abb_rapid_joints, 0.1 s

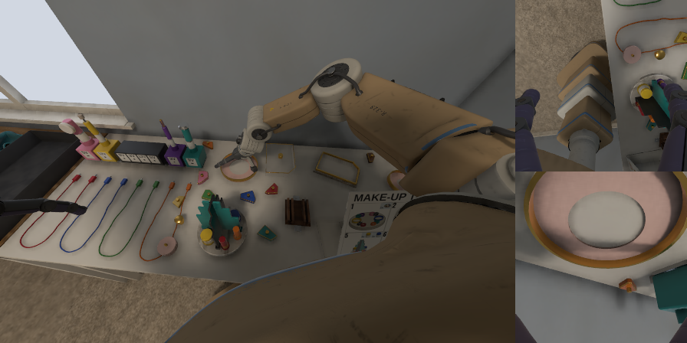R joints 88 18 -126 75 -36 -22 56, 574 -211 57, 55 1 -84, -2 100 0, 126, tips 0 -101 127, 0 102 129. L joints 140 33 -114 125 -70 36 -40, 309 229 321, 0 0 -100, 76 -65 0, 126, tips 0 75 146, 0 -74 147. Torso joints 529. Base. Head -29 52. Camera 86 -36 612, 54 -30 -79, -48 -88 0
T_ROB_R: MoveAbsJ [88.4,17.7,-125.6,74.7,-36.2,-21.7,56.4], vmax, fine, tool0;
T_ROB_R: g_MoveTo 126.1;
T_ROB_R: Set_thumb [0.0,-100.6,127.5];
T_ROB_R: Set_index [0.0,101.9,128.8];
T_ROB_L: MoveAbsJ [140.3,32.7,-113.6,125.0,-70.3,36.0,-40.3], vmax, fine, tool0;
T_ROB_L: g_MoveTo 126.1;
T_ROB_L: Set_thumb [0.0,74.5,146.0];
T_ROB_L: Set_index [0.0,-74.0,146.6];
Set_torso [529.2];
Set_base [0.0,0.0,0.0];
Set_head [-28.6,51.6];

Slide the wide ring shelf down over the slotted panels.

T_ROB_R: MoveAbsJ [88.1,17.6,-125.6,74.3,-36.0,-21.7,56.3], vmax, fine, tool0;
T_ROB_R: Set_thumb [0.0,-101.3,126.4];
T_ROB_R: Set_index [0.0,101.8,128.8];
T_ROB_L: Set_thumb [0.0,74.6,146.0];
T_ROB_L: Set_index [0.0,-74.1,146.5];
